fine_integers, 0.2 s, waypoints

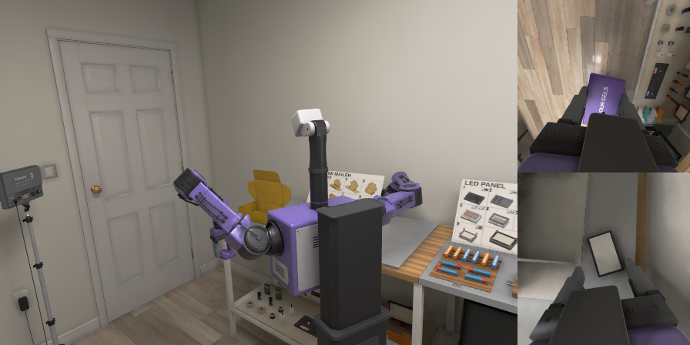R 468 -691 54, 44 31 -85, 58 -82 0, 76. L 469 232 31, 0 0 -100, 26 -97 0, 57. Base. Camera -830 611 655, 90 -40 -20, -42 -91 -6
46849,-69143,5399,-27335,-8662,-7920,7629,46872,23203,3117,31146,4102,45,5696,0,0,0

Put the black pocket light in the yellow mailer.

49676,-67942,2657,-27275,-8626,-7938,7533,46931,23206,3077,31156,4111,68,4430,3,0,14
